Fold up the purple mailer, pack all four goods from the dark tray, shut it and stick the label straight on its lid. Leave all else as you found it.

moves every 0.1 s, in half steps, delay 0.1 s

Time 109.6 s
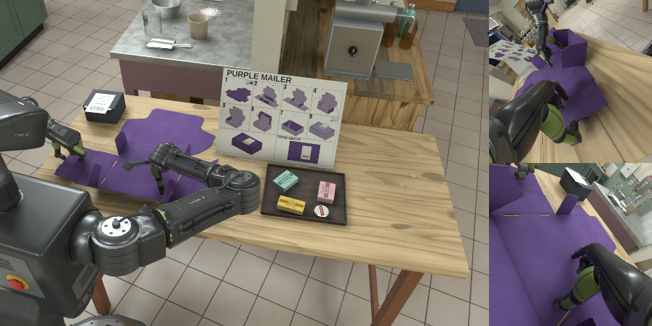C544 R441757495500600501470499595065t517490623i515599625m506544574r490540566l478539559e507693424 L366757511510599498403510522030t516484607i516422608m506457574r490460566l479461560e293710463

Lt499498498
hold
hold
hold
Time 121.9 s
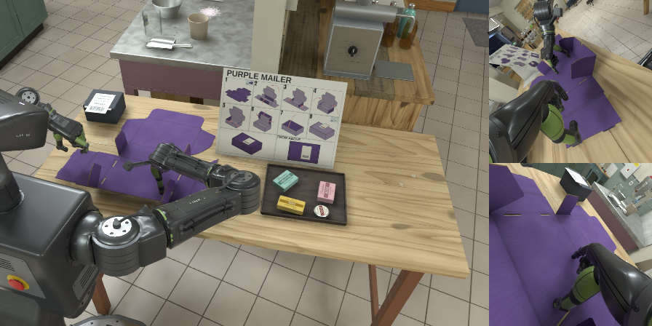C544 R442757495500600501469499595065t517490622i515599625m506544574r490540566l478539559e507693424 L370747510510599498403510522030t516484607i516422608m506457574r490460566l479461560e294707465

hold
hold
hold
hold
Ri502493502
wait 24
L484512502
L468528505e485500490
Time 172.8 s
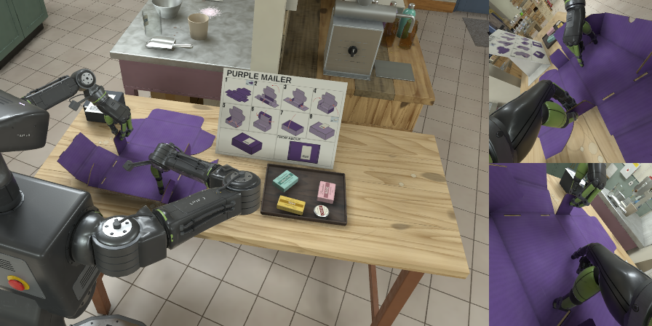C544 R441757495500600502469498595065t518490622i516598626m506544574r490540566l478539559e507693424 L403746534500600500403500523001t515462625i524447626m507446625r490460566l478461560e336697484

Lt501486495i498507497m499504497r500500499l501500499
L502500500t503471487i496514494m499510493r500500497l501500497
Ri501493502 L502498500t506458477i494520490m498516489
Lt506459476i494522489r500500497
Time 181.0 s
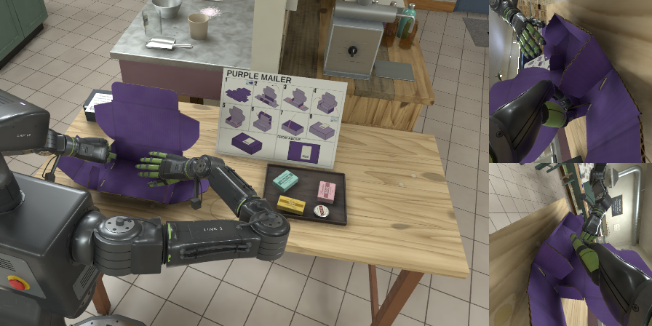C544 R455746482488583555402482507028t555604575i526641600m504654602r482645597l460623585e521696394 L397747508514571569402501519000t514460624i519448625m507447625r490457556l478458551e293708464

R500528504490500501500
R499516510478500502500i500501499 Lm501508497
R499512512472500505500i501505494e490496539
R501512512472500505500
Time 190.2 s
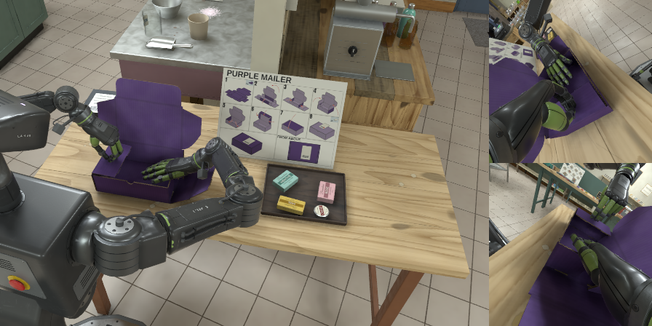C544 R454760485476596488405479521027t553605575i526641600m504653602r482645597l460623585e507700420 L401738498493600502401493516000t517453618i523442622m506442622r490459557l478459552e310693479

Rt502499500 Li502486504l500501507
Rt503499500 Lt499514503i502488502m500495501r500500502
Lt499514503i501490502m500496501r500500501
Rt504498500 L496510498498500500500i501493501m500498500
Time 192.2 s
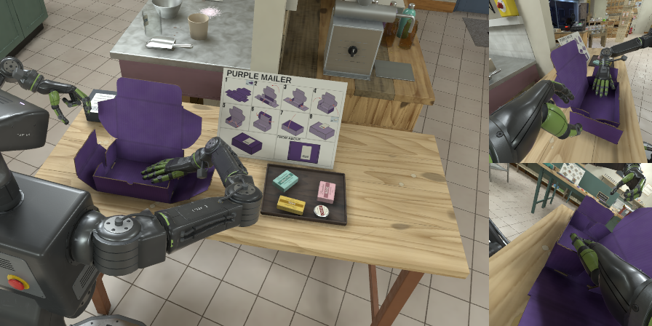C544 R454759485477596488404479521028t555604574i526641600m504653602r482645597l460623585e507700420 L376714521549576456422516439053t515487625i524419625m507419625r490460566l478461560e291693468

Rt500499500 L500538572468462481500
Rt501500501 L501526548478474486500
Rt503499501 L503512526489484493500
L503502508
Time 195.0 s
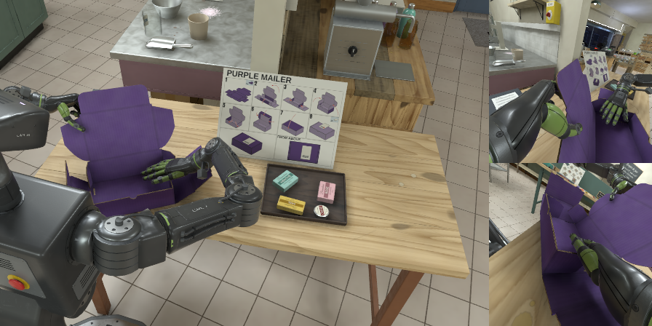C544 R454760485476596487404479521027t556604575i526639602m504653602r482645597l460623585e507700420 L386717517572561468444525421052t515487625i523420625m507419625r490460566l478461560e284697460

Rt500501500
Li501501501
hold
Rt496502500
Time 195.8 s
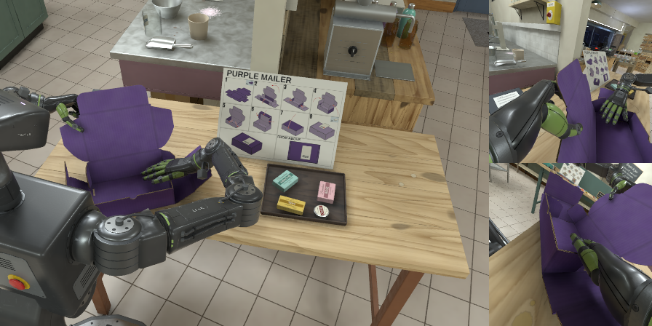C544 R454760485476596487405479521027t553605574i527641601m504653602r482645597l460623585e507700420 L384717516572561468444524421053t516487625i524419626m507419625r490460566l478461560e281696458

L434488481
Rt502499500 L421484478t497499500e459476454
L415482473i501502500e458470448
Rt501499501 L410478467t496499500i501502500e457466440
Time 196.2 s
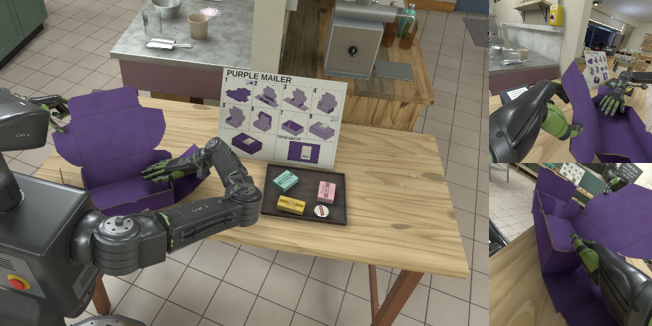C544 R453760485477596487404480521028t555604574i527641601m504653602r482645597l460623585e507700420 L369715512572562469445524420053t517487624i523419625m507419625r490460566l478461560e272692447

L427478455503510506500e464464445
L452482445505518513500t500500501
Rt502499501 L491486435511528525500t502500500i500499500
L525490429514536535500
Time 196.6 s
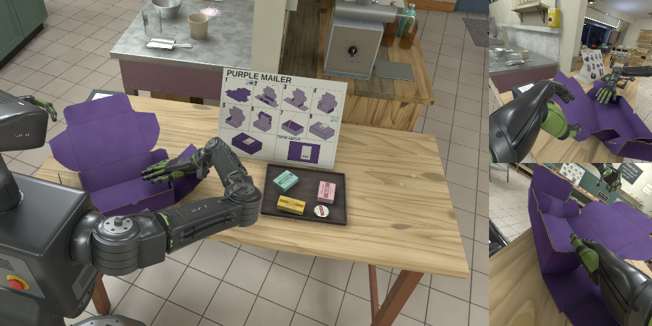C544 R453760485477596487404480521028t555603574i527641601m504653602r482645597l460623585e507700421 L355712501565567465437523426052t513487624i524421625m507419625r490460566l478461560e267685438

L558498440514540539500t501500500
Rt501500500 L580506459516540539500
L592514476516538537500
Rt499500500 L599520485514536535500e590518607
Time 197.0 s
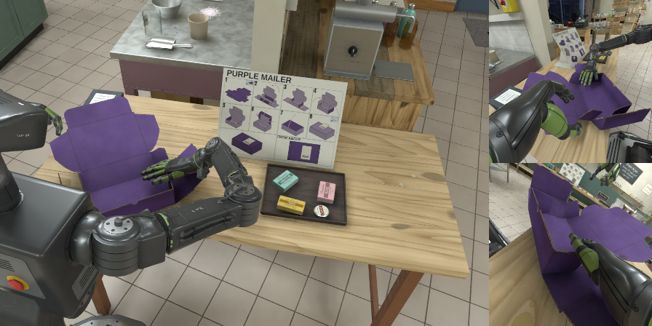C544 R453760485476596487404479521029t558603575i527641601m504653602r482645597l460623585e507700421 L367713490532585459414508450052t515487624i524420625m507419625r490460566l478461560e277690454

L588532491511528527500
Rt497501500 L567544491510520521500
L545552491505514513500
L533556490505510508500
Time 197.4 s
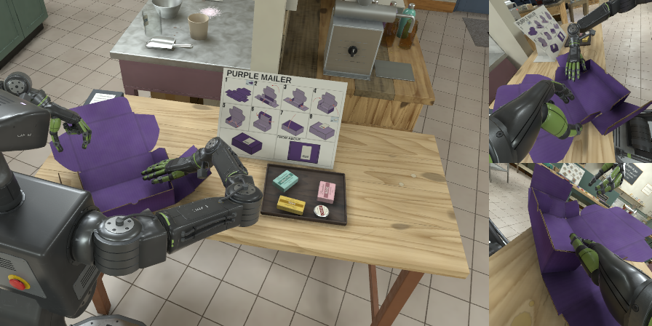C544 R454760485476596487404479521028t556603574i527641601m504653602r482645597l460623585e507700421 L383722489507592462406493467052t515487624i524420625m507419625r490460566l478461560e292693468

Rt499501500 L521548492503506506500
Rt498501500 L513534493502504504500
Rt499500500 L508518495
Rt498500500
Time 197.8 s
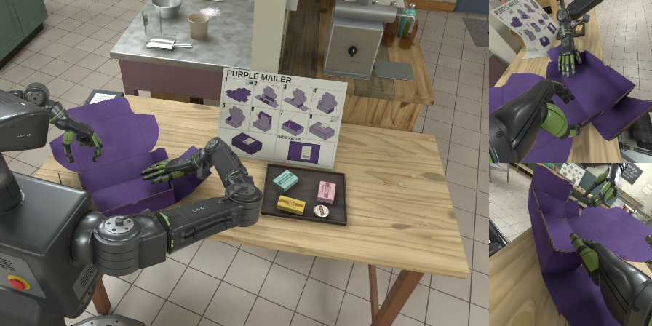C544 R454760485476596487404479521028t556604574i527641601m504653602r482645597l460623585e507700420 L387731488501593463405490472052t515487624i524420625m507419625r490460566l478461560e295696470

hold
Rt498501500
Rt501499501 Lt500499500i500501500m500501500
L496498496498496498500t500495500i500505500m500505500
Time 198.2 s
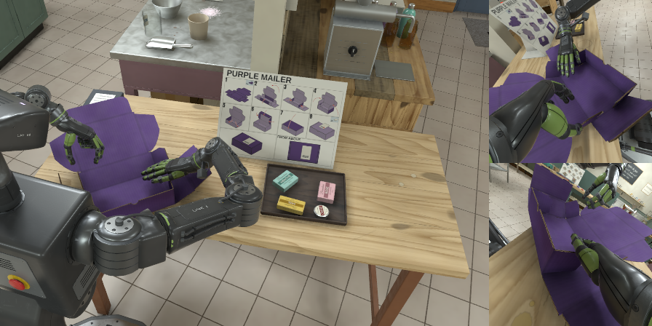C544 R454760485476596487404479521027t554605574i527641601m504653602r482645597l460623585e507700420 L387732488502593463405490472052t515487624i524420625m507419625r490460566l478461560e295696470

Rt499500501 L489498493491490495500
Rt500500501 L480502486485484492500t500495500i500505500m500505500
L476508478479478490500t500496500i500505500m500505500
Rt499500500 L481520474481480490500t500496500i500505500m500505500
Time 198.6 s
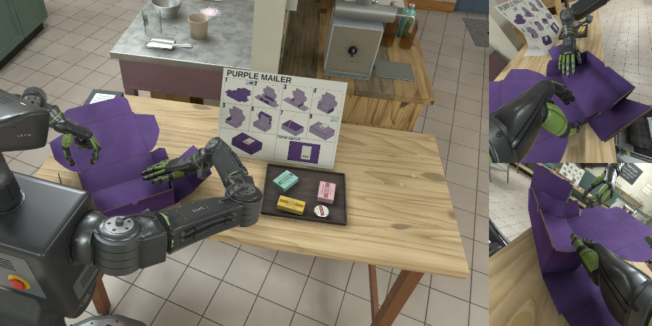C544 R454760485476596487404479521028t555604575i527641600m504653602r482645597l460623585e507700420 L384732486509589456407492464042t515482625i524425625m506425625r490460566l478461560e289697465

L493532471487488493500t500496500i500505500m500505500
L501538472t500496500i500505500m500505500
Rt499500500 L505538475t500496500i500505500m500505500
Rt501500500 L506530479t500495500i500505500m500505500
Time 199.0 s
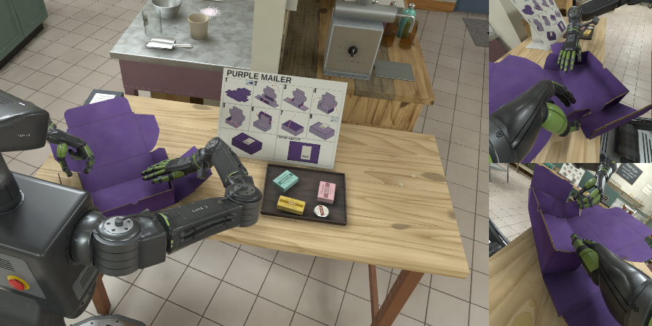C544 R454760485476596487405479521027t554604574i527641600m504653602r482645597l460623585e507700420 L383739480517585450410493457031t515477625i524432625m506431625r490460566l478461560e285700461

L506518483t500495500i500505500m500505500
L503510492t500495500i500505500m500505500
Rt499500500 Lt500495500i500505500m500505500
Lt500495500i499505500m500505500
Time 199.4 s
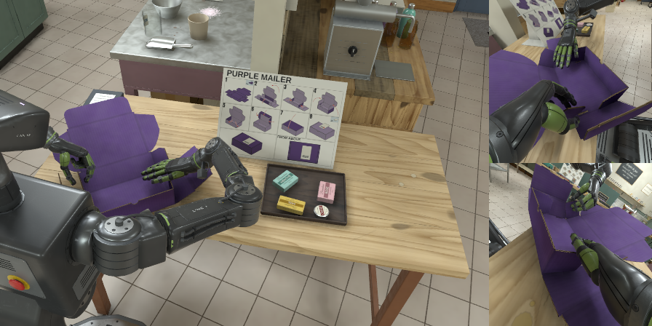C544 R454760485476596487404479521028t555604574i527641600m504653602r482645597l460623585e507700420 L384743477516585450410492458019t515471625i524438625m506437625r490460566l478461560e285701460

Lt500495500i499505500m500505500
Rt498501500 Lt500495500i500505500m500505500
Rt498501500 Lt500495500i500505500m500505500
Rt497501500 Lt500495500i500505500m500505500
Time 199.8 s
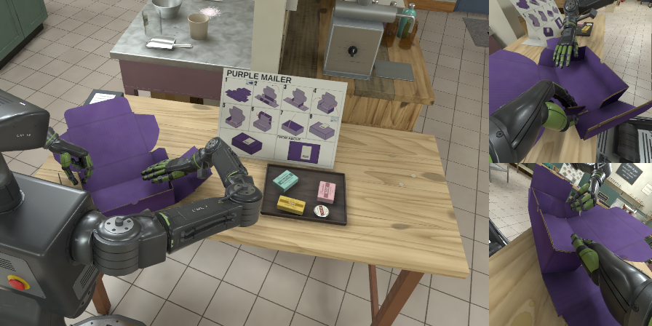C544 R454760485476596487404479521027t553605574i527641600m504653602r482645597l460623585e507700420 L384744477516585450410492458007t515466625i524444626m506443626r490460566l478461560e285701460

Rt498500501 Lt500495500i500505500m500506500
Lt500494500
Rt500499501 Lt501490496i499504498m499505497r500500499l500500499
Lt503474488i497511494m499511492r500500497l501500497
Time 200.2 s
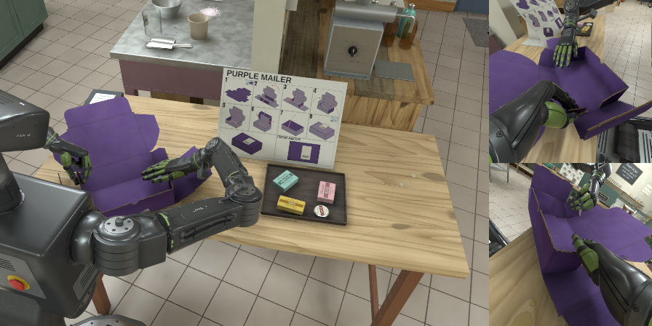C544 R454760485476596488404479521027t552605574i527641600m504653602r482645597l460623585e507700420 L384743477516585450410493458000t515463626i524448626m507447627r490460566l478461560e285701460

Lt505462478i495517491m498518488
Rt499500500 Lt505461477i495518490m498519488r500500497
Li494519491r500500497l501500497
Rt500501500 Lm498519488
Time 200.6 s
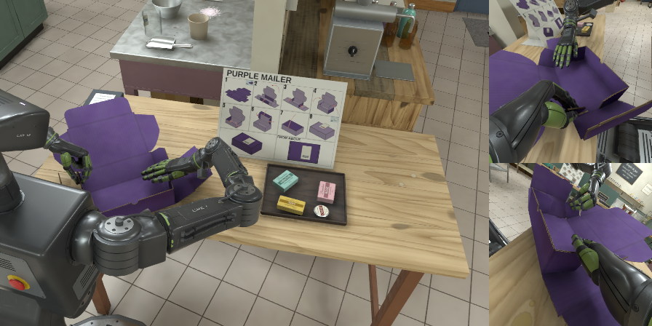C544 R454760485476596487405479521027t551605574i527641600m504653602r482645597l460623585e507700420 L384743477516585450410493458000t515460624i524449625m506447625r490460562l479461556e285701460

Rt501500500 Lr500500497
Rt499500500 Li494519490r500500497l500500498
Rt499500500
Rt498501500 Lt506462478r500499497l500499498
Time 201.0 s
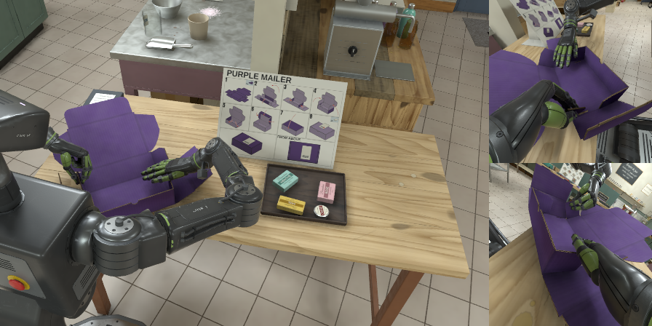C544 R454760485476596487405479521027t551605574i527641600m504653602r482645597l460623585e507700420 L384743477517585450410493457000t515460624i523449625m506447625r490460559l479461553e285701460

Rt498501500 L502498504
L505498512500504500500
Rt500499500 L504498522500510500500r499499499l500499499
L503498532500514500500
Rt500500501 L506498540500516500500
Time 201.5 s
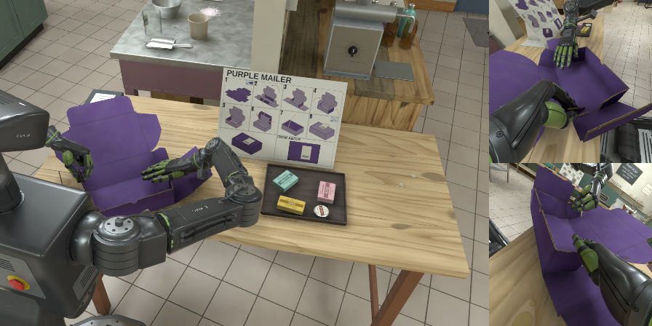C544 R454760485476596488405479521026t550606574i527641600m504653602r482645597l460623585e507700420 L385743481514585449408493462000t515460624i523449625m506448625r490459557l479459552e289703463

Rt499500501 L507498546500518500500r500499499l500499499e542502532
L509498549502522502500
Rt500499500 L513498551502524502500
Rt500499500 L515498551502524500500
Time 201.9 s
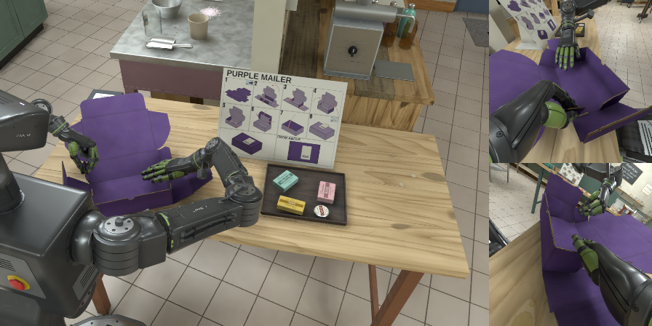C544 R454760485476596488405479521026t550605575i527641600m504653602r482645597l460623585e507700420 L386744491507585448403493476000t515460624i523449625m506448625r490458556l478458551e299704470

Rt499500500 L517498548506522501500
Rt499501500 L521498544510522503500
Rt500501500 L523498542512524503500
Rt499501500 L524498540510524501500
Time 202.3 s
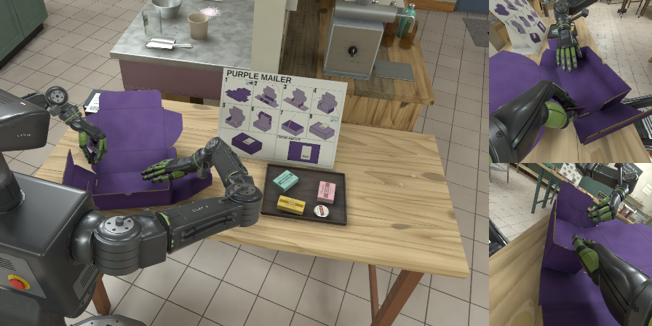C544 R454760485476596487404479521027t550605574i527641600m504653602r482645597l460623585e507700420 L390744502497587451401492492000t515460624i523448625m506448625r490458556l478458551e312703477

L524498540510522501500
Rt500499500 L524498538512522499500
Rt501499500 L524498534512522499500
L521498528510518499500
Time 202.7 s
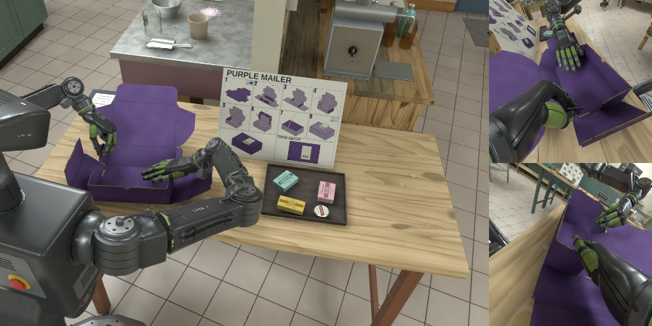C544 R454760485476596487405479521026t550606574i527641600m504653602r482645597l460623585e507700420 L394744511490591459401493508000t515460624i523448625m506448625r490458556l478458551e326701482

Rt500500501i500500499 L520498522508516499500
Rt499501500 L516498518506512499500
Rt498501500 L511498513506510499500
Ri500504495 L507498507
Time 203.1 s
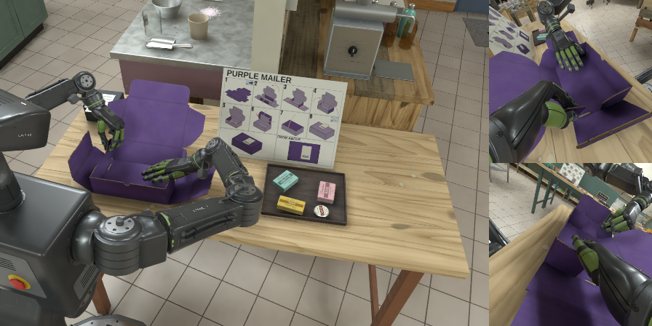C544 R454760485476596487404479521025t550606574i526639602m504653602r482645597l460623585e507700420 L398744516486592465402492519000t515460624i523448625m506448625r490458556l478458551e336699483

Rt500499500 Lm499517490r500499500
Rt502499501
hold
hold
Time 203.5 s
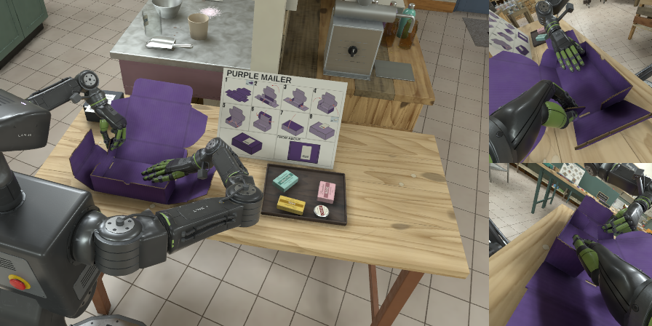C544 R454760485476596487405479521027t551605575i526640601m504653602r482645597l460623585e507700420 L399744517486593466402492520000t515460624i523448625m506448625r490457556l478458551e336699483

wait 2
L498498498
Rt500499500
Rt501499500
Rt501500500 L498500498
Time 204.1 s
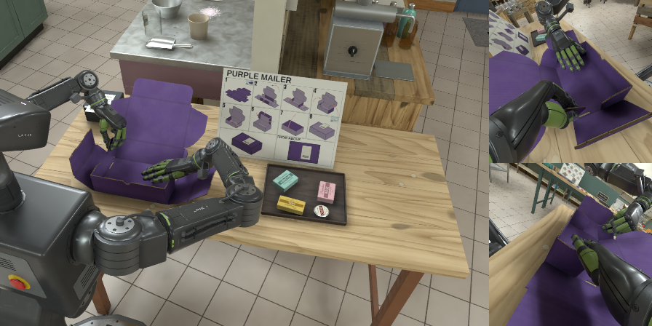C544 R454760485476596487405479521027t551605575i526640601m504653602r482645597l460623585e507700420 L399744517486593466402492520000t515460624i523448625m506448625r490457556l478458551e336699483

hold
R498498498502500500500t499500499
R498492498508500499500t499500499
R498480496514500497500
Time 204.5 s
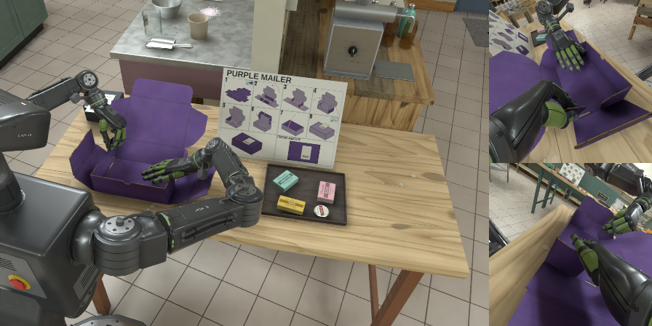C544 R454759485476597490404479521027t552605574i526641601m504653602r482645597l460623585e508700419 L399744517486593466402492520000t515460624i523448625m506448625r490457556l478458551e336699483

R499460494522500496500t499501500
R502442496526500495500t499501500
R512432497521500494500t501500501 L497498494504500500500
R528432497515500492500t503499500e520462476 L497500492510500499500
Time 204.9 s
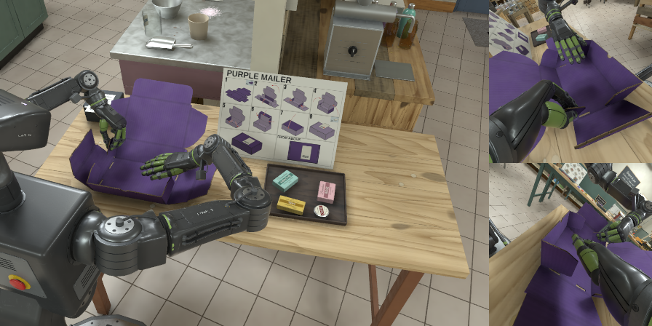C544 R455749485481598505404480518026t552605574i526641601m504653602r482645597l460623585e513695413 L399744517486593467402492520000t515460624i523448625m506448625r490457556l478458551e335699483

R552436496505502491500t503499500e516462480 L495502488516500498500
R574446496495502490500t502499500e511466487 L494502485522500496500t504462478i495520489e451498497
R591460500491502487500e504472498 L494504481526502495500e443500492
R599468504490502485500e500476504 L494506479529500493500
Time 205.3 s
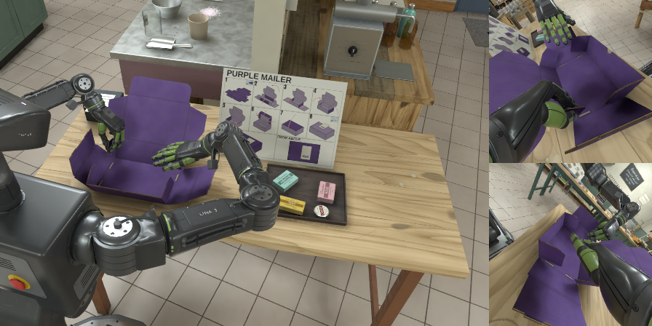C544 R470738485488599505403487519028t555604574i526641601m504653602r482645597l460623585e516688409 L398744515488598481402491519000t515460624i523448625m506448625r490457556l478458551e325699482

R599480508492500483500e495482513 L493510477531500493500
R594492510494500481500e492484521 L491510477531500493500
R573512510494500481500 L494512479531500493500
R551528509496500482500 L494514481531500493500
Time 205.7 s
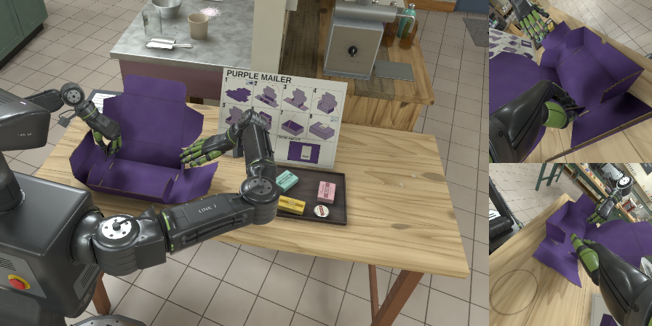C544 R491737486501600500402500519028t555604574i526641601m504653602r482645597l460623585e515684412 L398746511493600505402492517000t515460624i523448625m506448625r490457556l478458551e313700478

R525540507499500488500 L494514483530500495500
R507546507499500492500 L494514485528500495500
R499538506499500494500 L495514487524500495500
R498524502499500494500 L495510490518502496500
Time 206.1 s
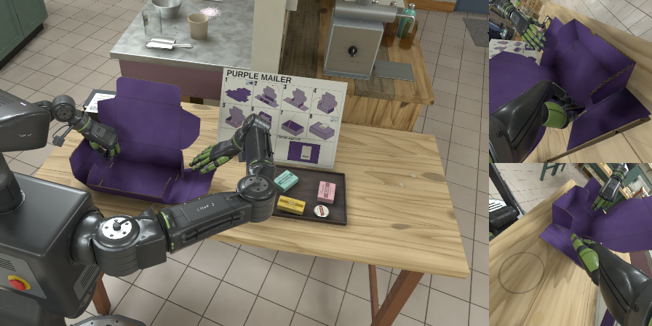C544 R494746488507600499402507519028t555604574i526641601m504653602r482645597l460623585e513687415 L397748508497597525401493515000t515460624i523449625m506448625r490457556l478458551e306702475

R498510500 L497506494510502497500
L498504498
hold
hold
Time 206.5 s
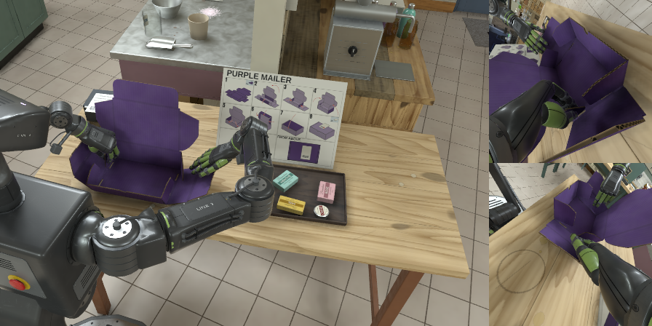C544 R494747488509600499402509519028t555604574i526641601m504653602r482645597l460623585e513688415 L397749508498596529401494516000t515460624i523448625m506448625r490457556l478458551e304702474

R488504501
R474510503498500500500 L498502500
R466508504 L498504500502500502500
R464504506 L498504498504498502500
R466502504e495494511 L498504498506498499500
